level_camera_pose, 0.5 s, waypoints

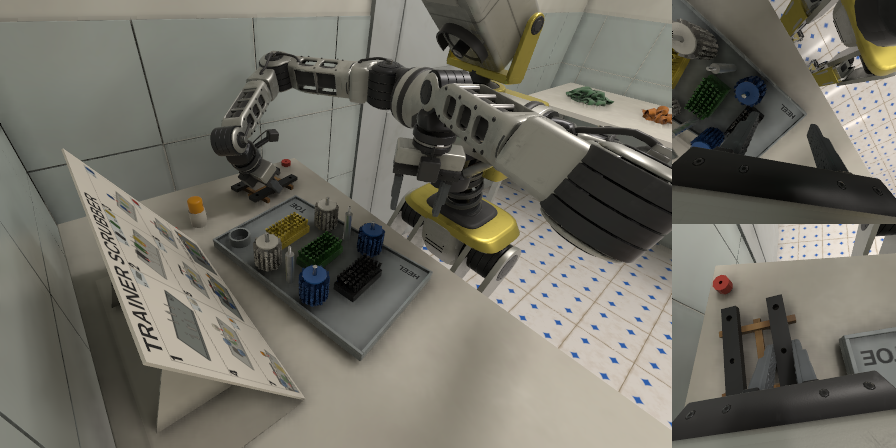R -135 487 776, 36 81 47, 80 0 -60, 23. L 175 349 518, 0 100 0, 99 0 -17, 68. Base. Camera 511, 4 61 79, 100 -7 0
R466622444536581547580500440023 L544587380500600500599500483068 B500500500

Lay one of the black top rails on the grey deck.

R473606438544581538566500424000
